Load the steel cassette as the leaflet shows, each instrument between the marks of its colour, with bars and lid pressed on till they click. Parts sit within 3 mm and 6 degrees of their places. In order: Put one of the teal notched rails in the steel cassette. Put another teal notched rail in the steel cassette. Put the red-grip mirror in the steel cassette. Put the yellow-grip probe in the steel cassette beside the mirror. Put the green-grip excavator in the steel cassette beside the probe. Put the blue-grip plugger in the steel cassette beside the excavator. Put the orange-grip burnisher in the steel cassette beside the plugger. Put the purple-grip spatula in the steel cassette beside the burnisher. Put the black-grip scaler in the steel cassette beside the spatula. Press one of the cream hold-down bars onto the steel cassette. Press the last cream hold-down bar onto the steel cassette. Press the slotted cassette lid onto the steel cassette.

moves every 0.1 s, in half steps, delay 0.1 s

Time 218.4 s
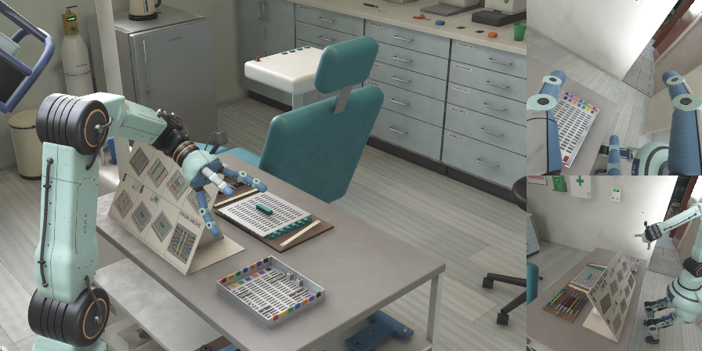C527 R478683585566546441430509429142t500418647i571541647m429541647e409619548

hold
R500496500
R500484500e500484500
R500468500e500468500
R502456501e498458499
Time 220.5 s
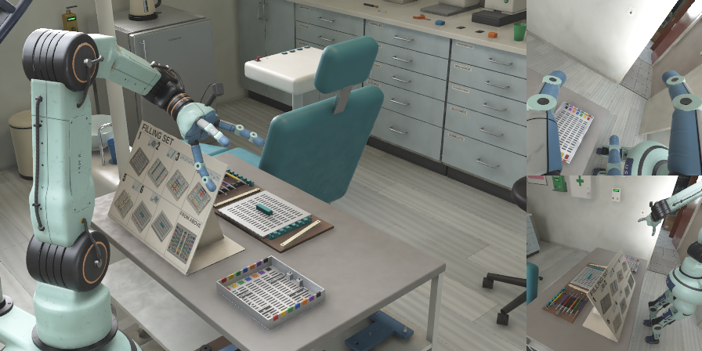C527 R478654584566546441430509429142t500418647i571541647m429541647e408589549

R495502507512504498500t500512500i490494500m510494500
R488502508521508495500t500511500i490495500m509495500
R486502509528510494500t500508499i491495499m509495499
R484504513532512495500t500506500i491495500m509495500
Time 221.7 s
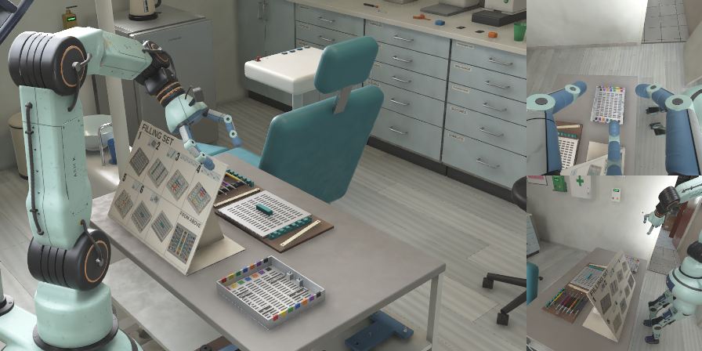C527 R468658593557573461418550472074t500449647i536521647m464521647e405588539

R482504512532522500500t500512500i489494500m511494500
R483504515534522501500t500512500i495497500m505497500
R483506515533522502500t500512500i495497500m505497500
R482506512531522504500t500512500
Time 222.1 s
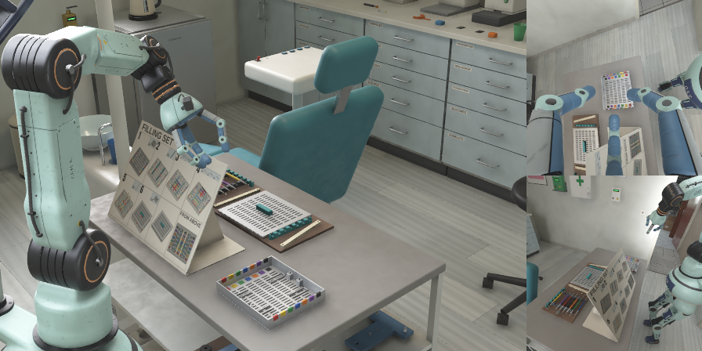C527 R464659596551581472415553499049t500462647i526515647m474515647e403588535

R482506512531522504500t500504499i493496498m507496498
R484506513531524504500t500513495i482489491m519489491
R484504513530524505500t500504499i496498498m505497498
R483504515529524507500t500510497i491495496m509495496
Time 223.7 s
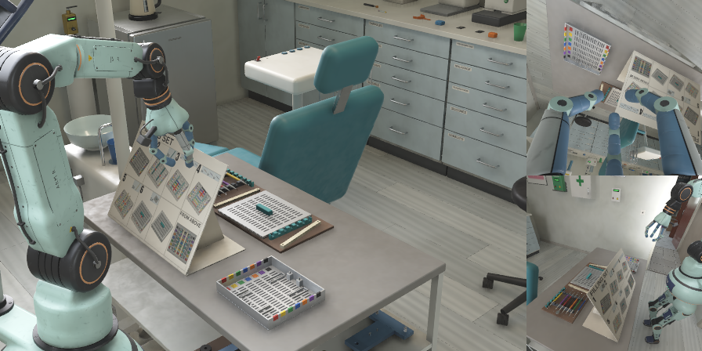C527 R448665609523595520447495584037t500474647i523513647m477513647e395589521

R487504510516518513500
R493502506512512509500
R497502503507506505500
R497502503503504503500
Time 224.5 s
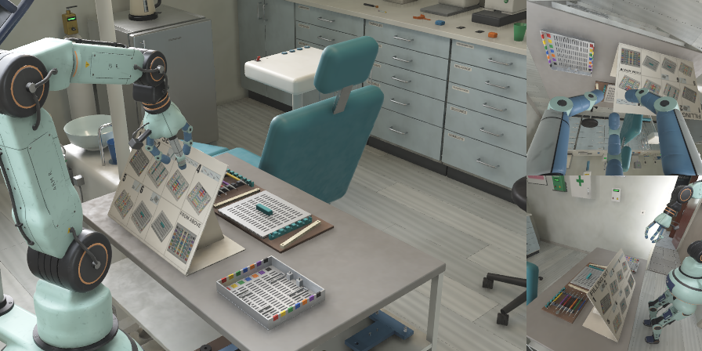C527 R445666612517594530460479589037t500474647i523513647m477513647e393589520

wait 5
B500502499
B501506498
B502509498
B502511497
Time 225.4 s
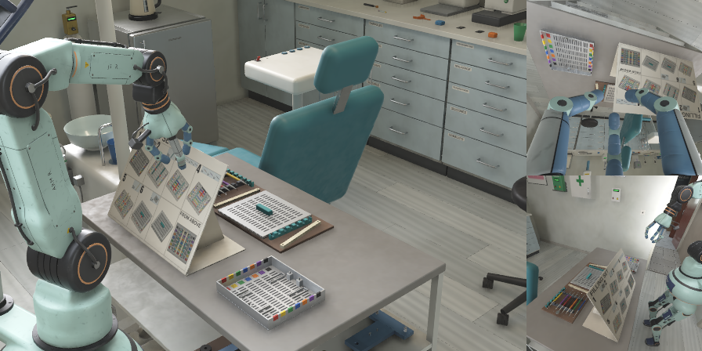C527 R445666612517594530460479589037t500474647i523513647m477513647e392589520

B503513496
B503516495
B503519495
B504521494
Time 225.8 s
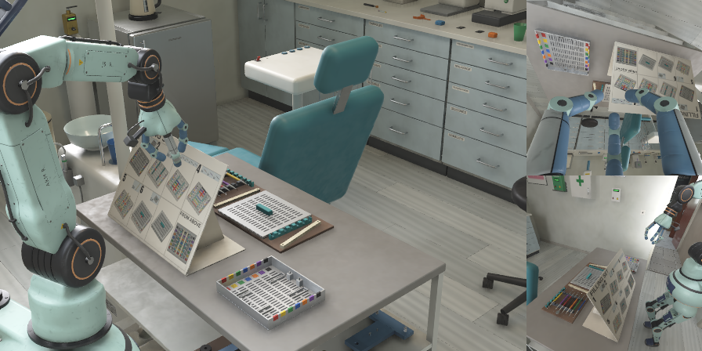C527 R442666616517594529461479590037t500474647i523513647m477513647e388589525

B505523493
B505525492
B505527492
B506530492
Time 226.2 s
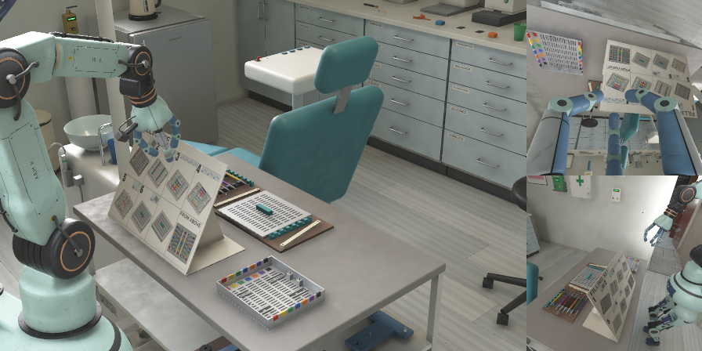C527 R437666623518594529463479591037t500474647i523513647m477513647e381589533

B506531491
B506532490
B507534490
R500500500 B507536490
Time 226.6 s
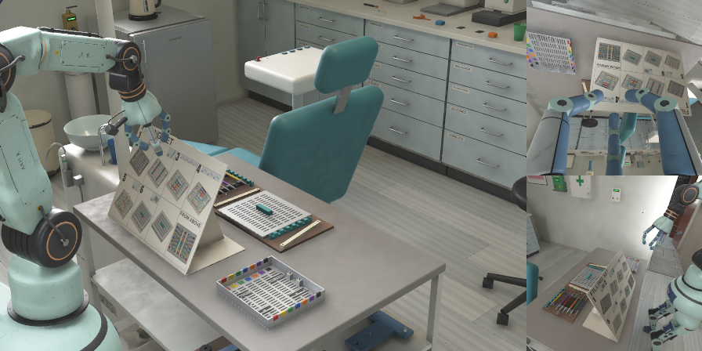C527 R429666632519594529466479592037t500474647i523513647m477513647e371589544

B507537489
B508538488
B508538489
B507538489
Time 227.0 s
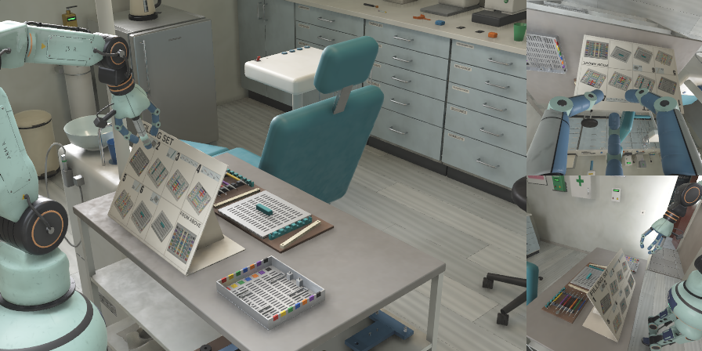C527 R421666643520594528469479593037t500474647i523513647m477513647e360589557

B507539488
B508539488
B508540489
B508538489
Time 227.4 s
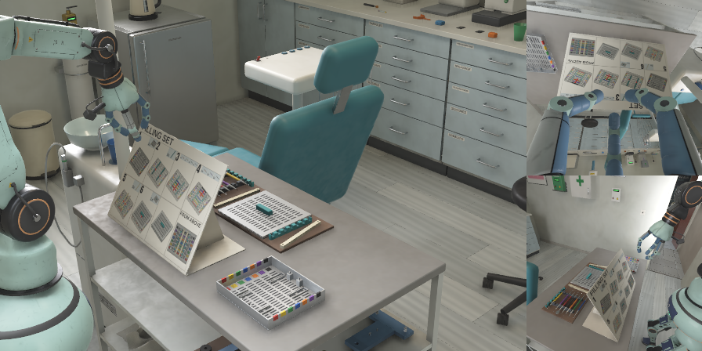C527 R413666655521594527472479594037t500474647i523513647m477513647e349589572

B508538489
B507537489
B507537489
B507536489
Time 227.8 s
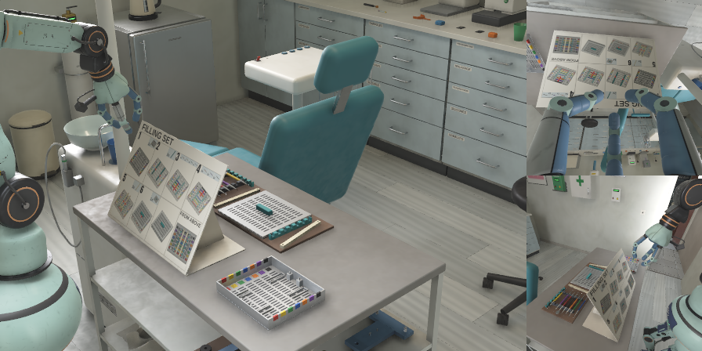C527 R406666668522594526475479595037t500474647i523513647m477513647e339589586

B507535490
B507534490
B506532490
B506530491
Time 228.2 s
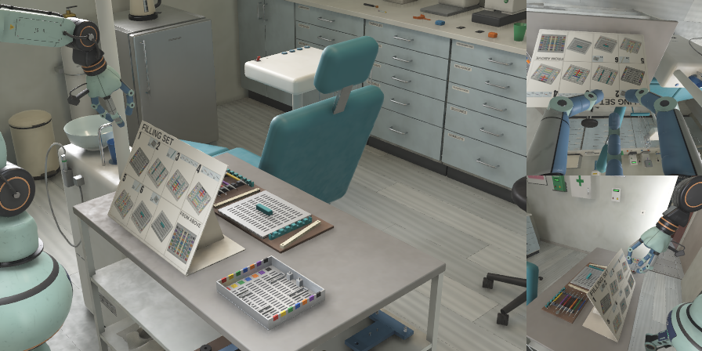C527 R399666680523594526478479595037t500474647i523513647m477513647e330589600

B505528492
B505526492
B505524493
B504522494
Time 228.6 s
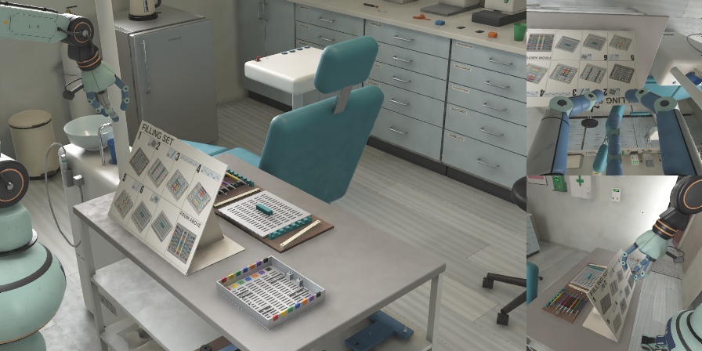C527 R394666689523594525481479596037t500474647i523513647m477513647e322589611

B504520494
B503517495
B503514496
B502512497
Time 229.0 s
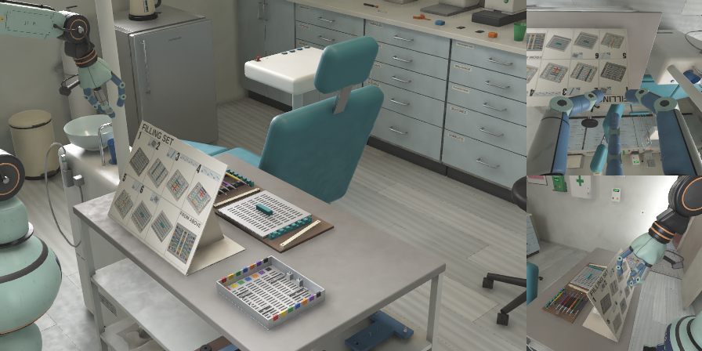C527 R391666696524594525482479596037t500474647i523513647m477513647e318589619

B502509497
B501507498
hold
hold
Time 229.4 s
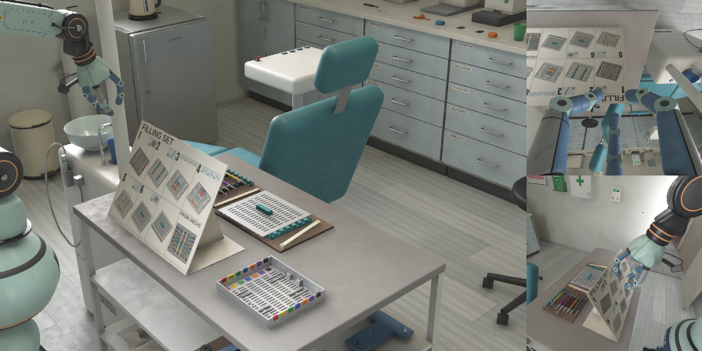C527 R389666699524594524483479596037t500474647i523513647m477513647e315589623

hold
hold
hold
R510500513502504501500
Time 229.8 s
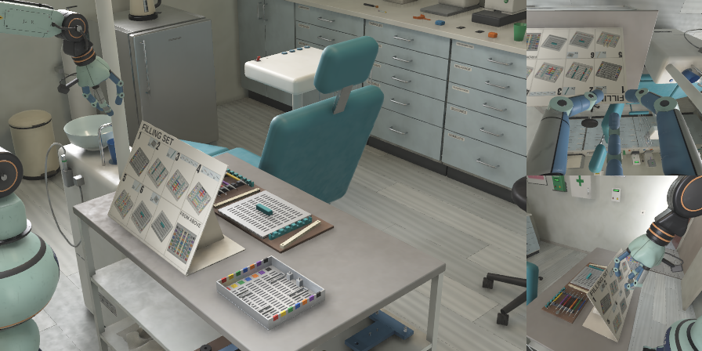C527 R389666699524594524483479596037t500474647i523513647m477513647e315589623

R522500526503510503500
R542500547503518503500
R559498564505524504500
R568500574508528507500
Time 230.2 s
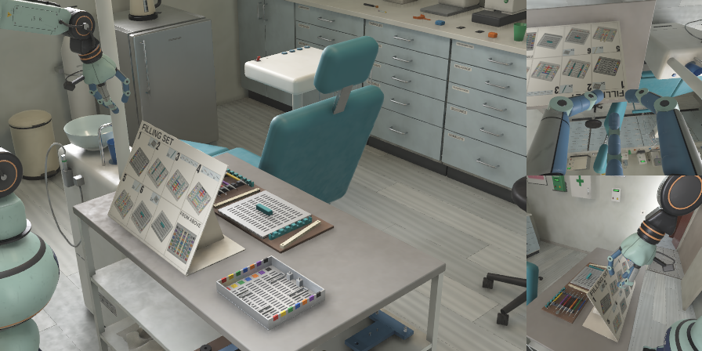C527 R394666705524594524491478597037t500474647i523513647m477513647e321588629

R572502580510530508500
R571508577510530508500
R571516577510530508500
R569524577510528508500
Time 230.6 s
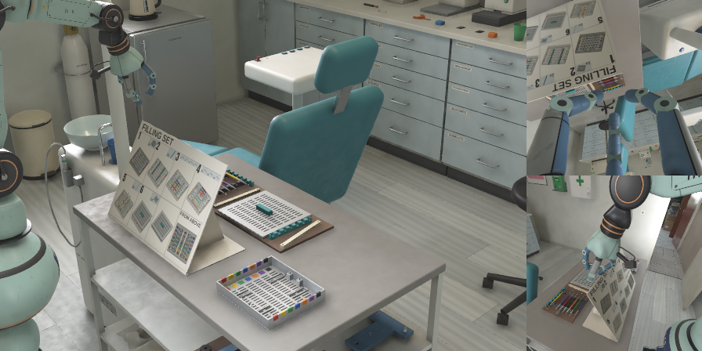C527 R409667722523594524514473595037t500474647i523513647m477513647e337589646

R569532577511528511500
R566542573511526511500
R565550571511526511500
R560556565510524513500
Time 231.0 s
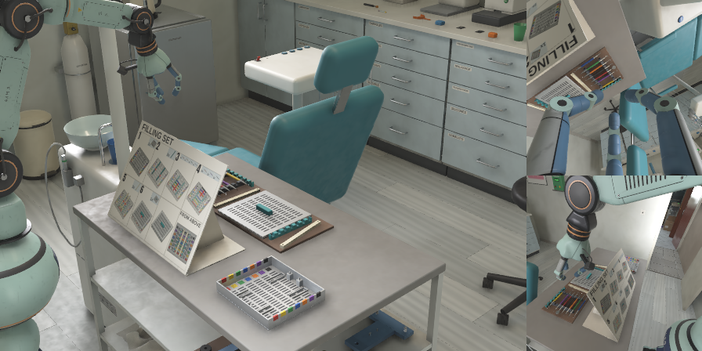C527 R424674739520595525536469588037t500474647i523513647m477513647e353595662

R558564561510522513500
R553572555511520515500
R550578552511518515500
R547580549509518514500
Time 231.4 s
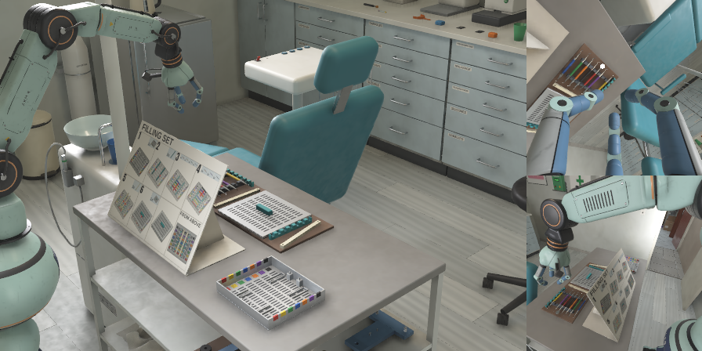C527 R437688753514595528554469578037t500474647i523513647m477513647e368607676

R546584548509516514500
R544586547509516516500
R544588545509516516500
R544588545509516516500
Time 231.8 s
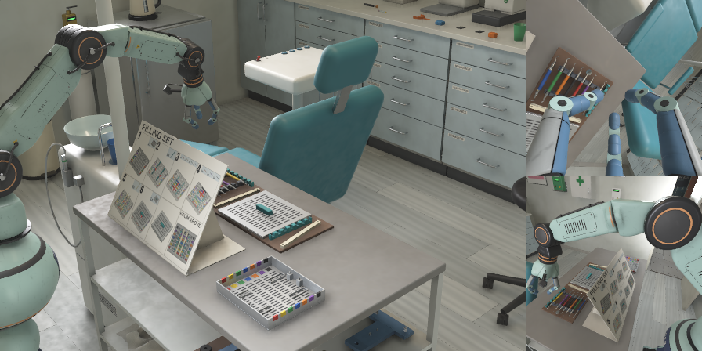C527 R446706764506595532568473568037t500474647i523513647m477513647e381624687

R543584545509516516500
R532578534506512511500
R523570524505508509500
R513548511
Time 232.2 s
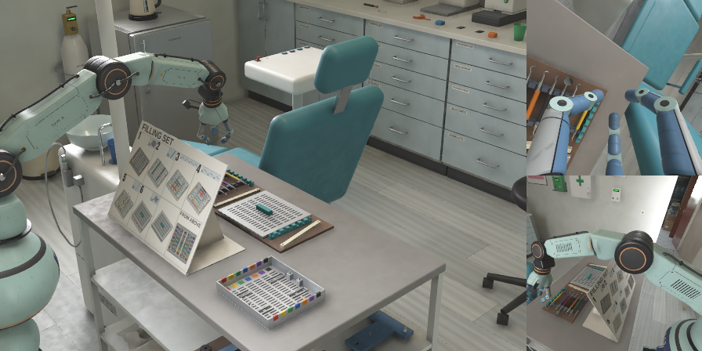C527 R455725773498593536578479559037t500474647i523513647m477513647e392647695

R505534504
R501516503
R500510500
hold
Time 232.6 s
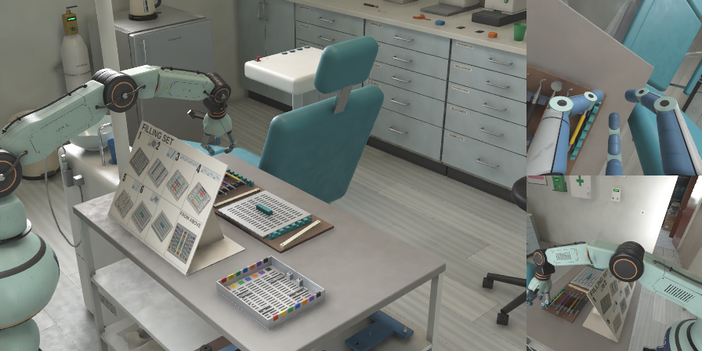C527 R456732775497593537579479558037t500474647i523513647m477513647e394655696

R500502500
R500502500
hold
hold
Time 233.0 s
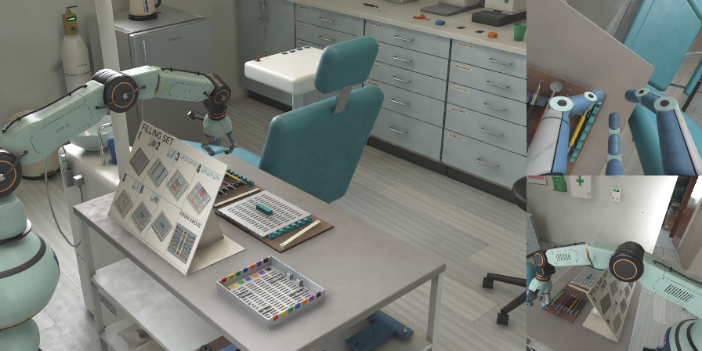C527 R456733775497593537579479558037t500474647i523513647m477513647e394655696

hold
hold
R500514500500502500500
R502530501
R503546499
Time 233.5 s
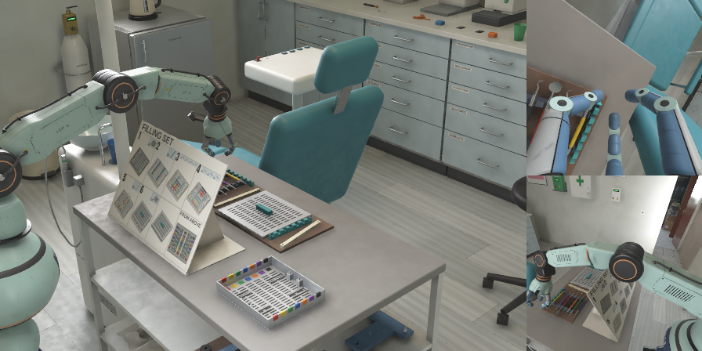C527 R456735775498593537579479557037t500474647i523513647m477513647e395655696

R504552500500502500500
R503546499
R499536497
R495520496
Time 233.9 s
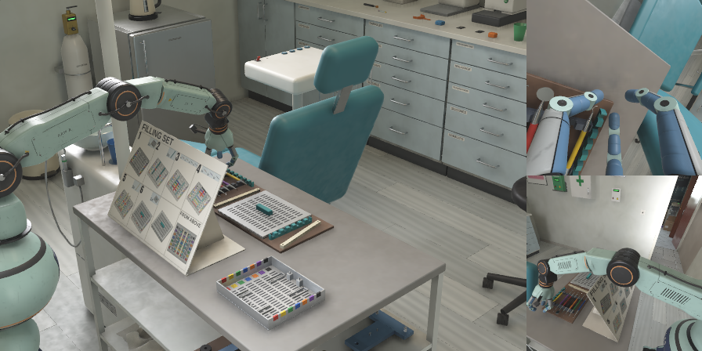C527 R457745774498593537580479556037t500474647i523513647m477513647e396661697

R493508495
R493500495
R493500495
R495500496
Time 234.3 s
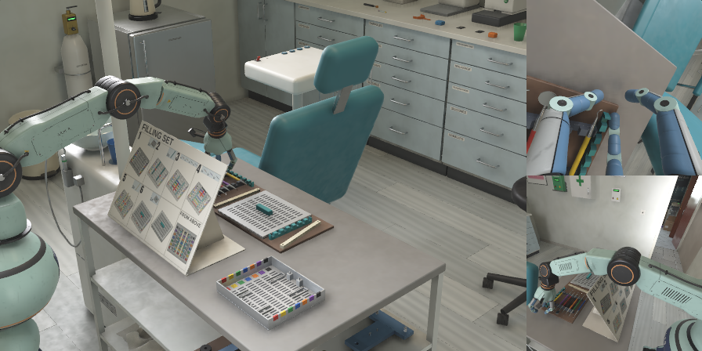C527 R456747773498593537580479556037t500474647i523513647m477513647e396660697

hold
hold
R498500499
hold
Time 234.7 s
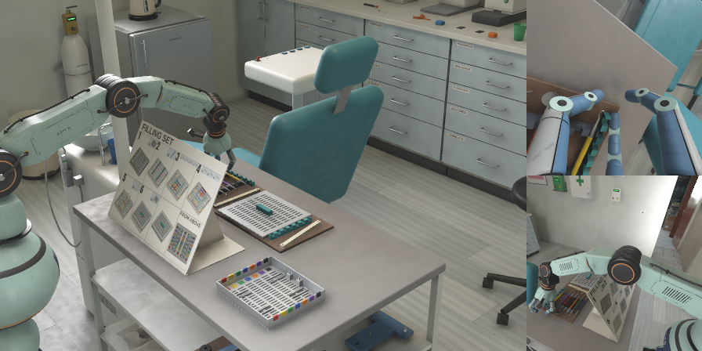C527 R455747773498593537580479556037t500474647i523513647m477514647e395658697

hold
hold
R499500497
R497500497
R497498497m500499500
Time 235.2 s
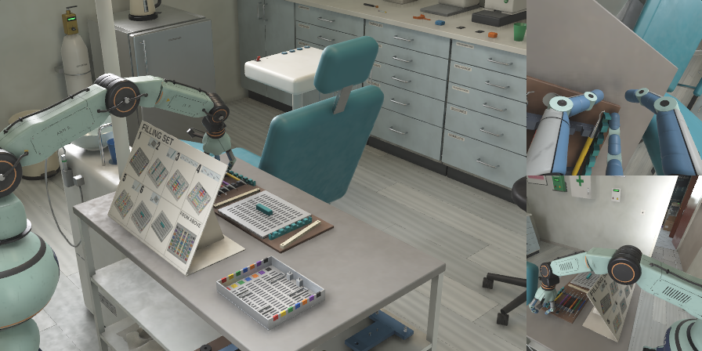C527 R455747773498593537580479556037t500474647i523513647m477514647e395658697

R497500497
hold
hold
hold
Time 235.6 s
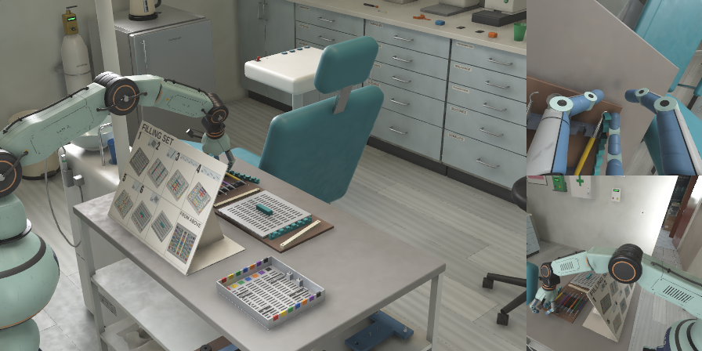C527 R455747772498593537580479556037t500474647i523513647m477514647e395657696

R498500499
R496500499
hold
R499500497
R499500497
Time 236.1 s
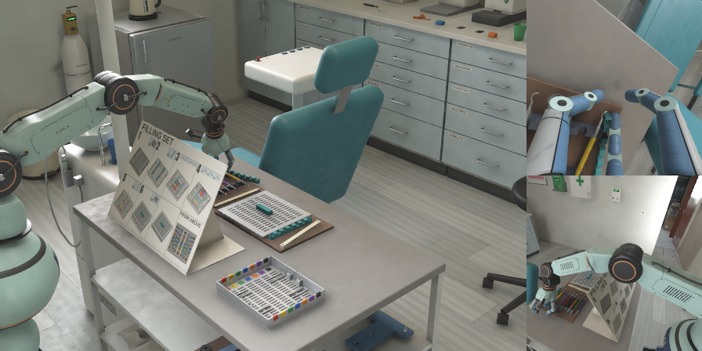C527 R454747772498593537580479556037t500474647i523513647m477514647e395656696

Rm500497499
hold
hold
hold
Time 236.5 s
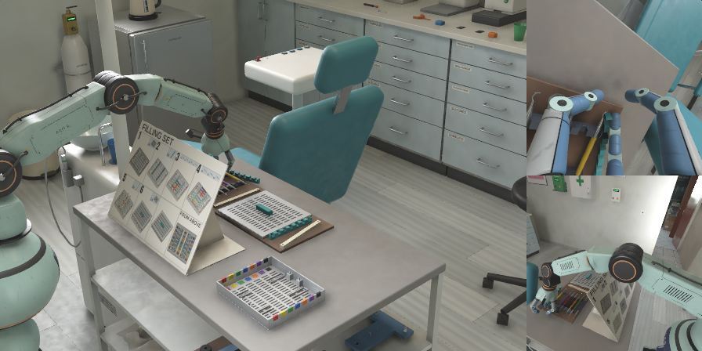C527 R454747772498593537580479556037t500474647i523513647m477515647e395656696

R502490501m499496500
R506480502500500500500t500506500i496498500m503495500
R514470493497496497500m504497500
R524466482493490491500i496498500m505498500
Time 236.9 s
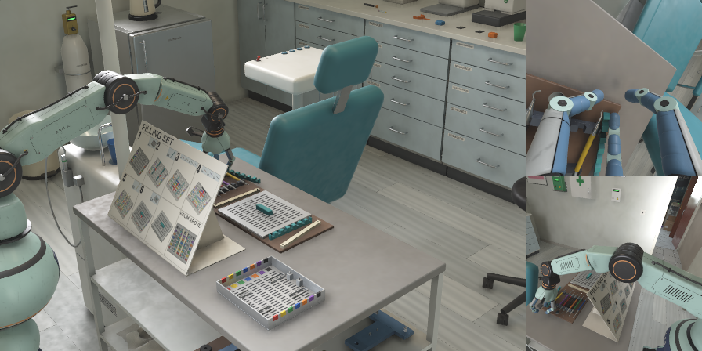C527 R455745772498593537580479557035t500475647i522513647m477512647e395656696

R540476469489484485500t500504499i496498499m504498499
R553494459486480482500t500509496i489494495m511494495
R556504456485478479500t500499500i499499500m501500500
R555504457484478481500t500497501
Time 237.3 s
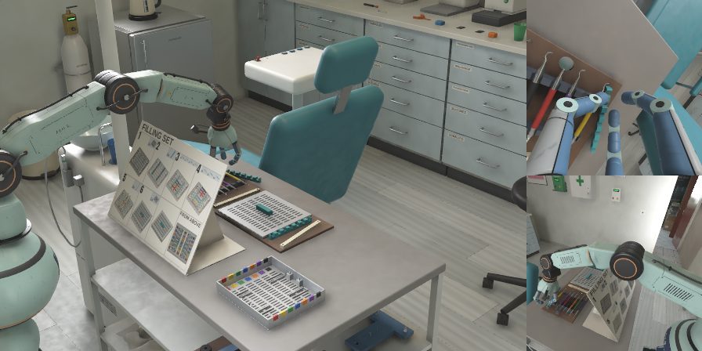C527 R463741766503595530571476567019t500483646i516509645m484509645e396656694

R543502467487482484500
R531504476489488489500
R521500485492492493500
R511500489495496496500
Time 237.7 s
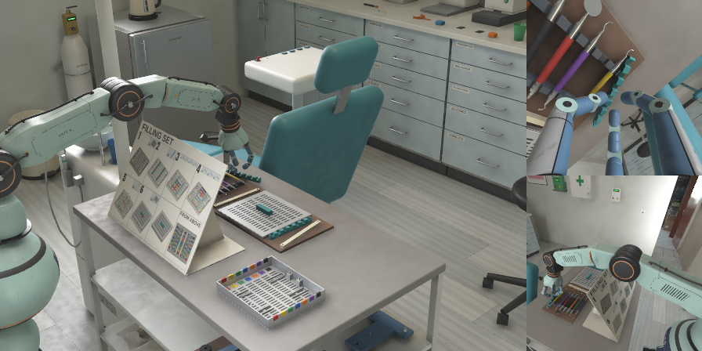C527 R473741758511597522558476578023t500480646i517510646m483510646e399660693

R507502494497498497500
R503502497
hold
R501500498
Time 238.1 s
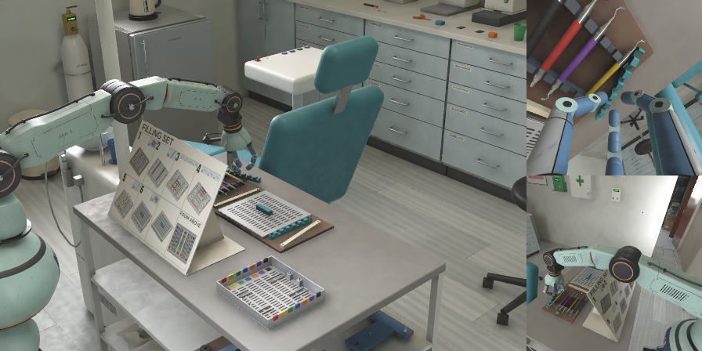C527 R475742756513597520555476580024t500480646i517510646m483510646e399661693

hold
hold
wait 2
R502500501500498500500
hold
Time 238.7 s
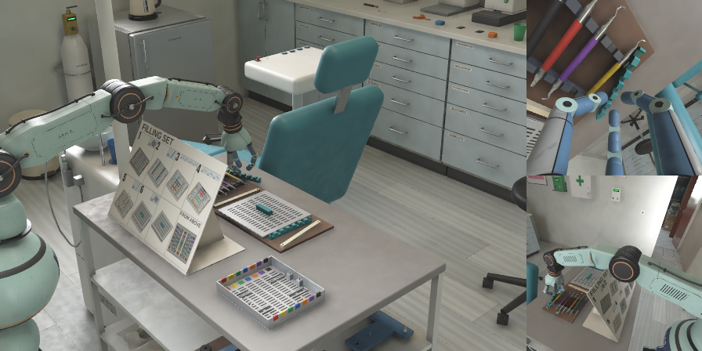C527 R475742756513597520555476580024t500480646i517510646m483510646e399661693

R500500500
hold
R499500502
R506510507501498498500
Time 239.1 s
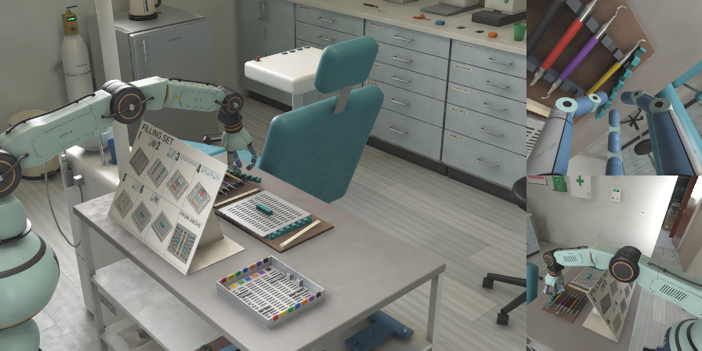C527 R475742756513597520554476580024t500480646i517510646m483510646e400661693

R509518510501494498500
R508522507
R504522501
R500516500
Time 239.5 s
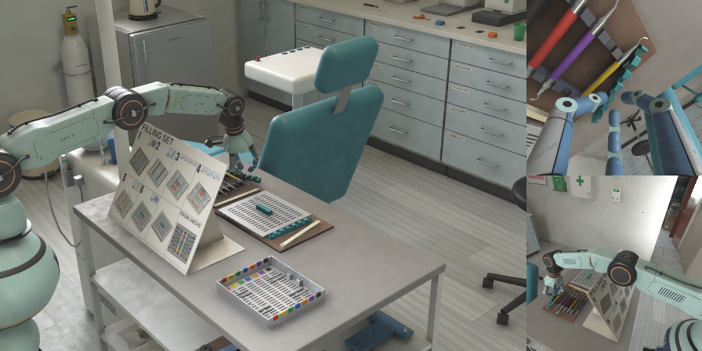C527 R477745758513597520552476582024t500480646i517510646m483510646e400667693

R500508500
R500504500
hold
R500502500
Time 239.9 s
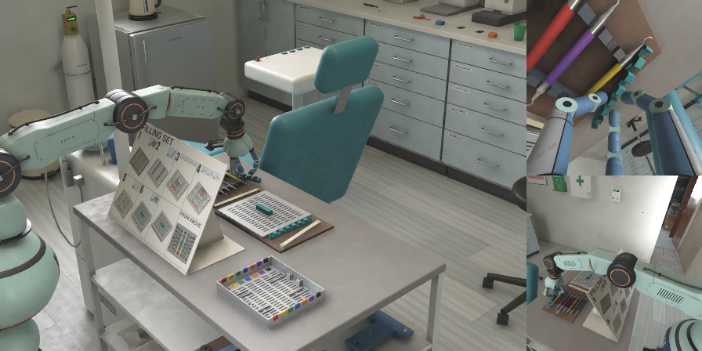C527 R477747757513597520552476582024t500480646i517510646m483510646e401668694

Rt500505500i496498500m504498500
hold
Rt500505500i496498500m504498500
Rt500501499i499499499m501499499
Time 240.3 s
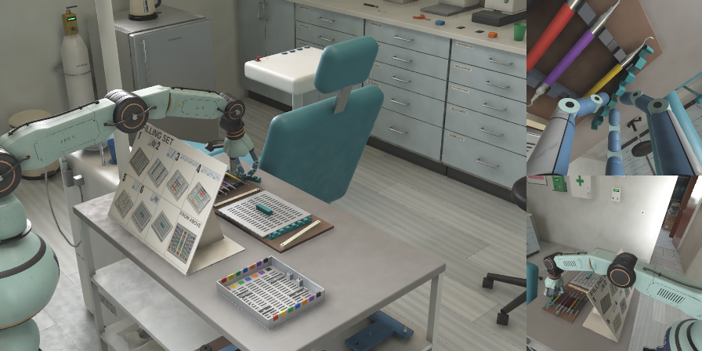C527 R477747757513597520552476582018t500483647i515509647m485509646e401668694

Rt500504498i495497497m504497497
Rt500507496i492495495m508495495
R500498500t500508496i491495495m508495495
R500488500i494495497m506496497
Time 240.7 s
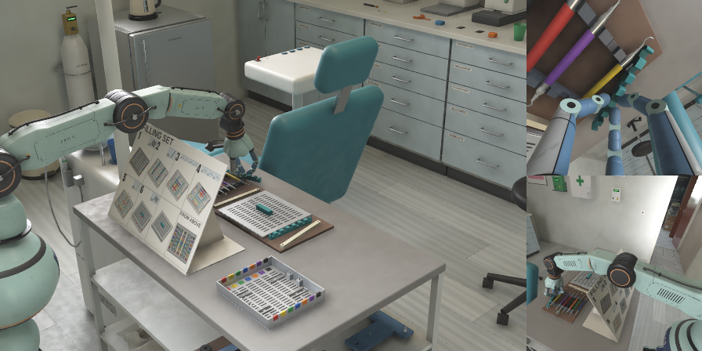C527 R477747757513597520552476582011t500485646i511507644m489507644e401668694

R500478500
R499472497m504496498
R496472494
R496478494
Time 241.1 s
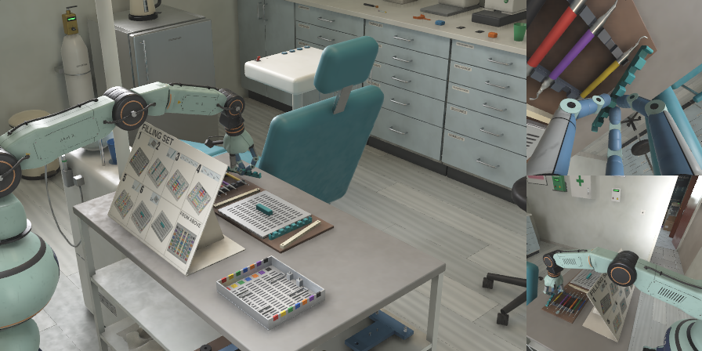C527 R477743757513597521552476582009t500486645i510507644m490507644e400666693

R497488497
R499496497
R498496499
hold
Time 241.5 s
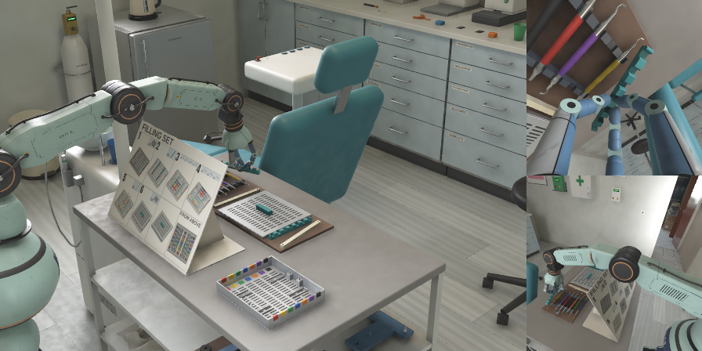C527 R476740756513597521552476582009t500486645i510507644m490507644e400661693

hold
hold
R501500498
hold
hold
